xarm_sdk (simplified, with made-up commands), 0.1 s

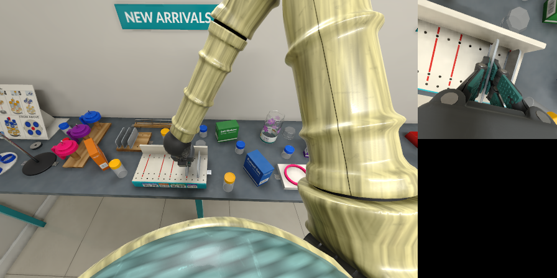R 554 -38 93, 35 -11 -93, -29 -96 0, 3. Base. Camera 127 -21 682, 66 -18 -73, -26 -96 0
arm.set_servo_cartesian([554.2, -38.4, 93.0, 179.9, -21.4, -16.8])
arm.set_gripper_position(23)
base.move(0.0, 0.0, 0.0)

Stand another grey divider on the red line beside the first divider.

arm.set_servo_cartesian([554.5, -38.0, 90.8, 179.9, -21.6, -17.1])
arm.set_gripper_position(0)
base.move(0.2, 0.0, 0.0)
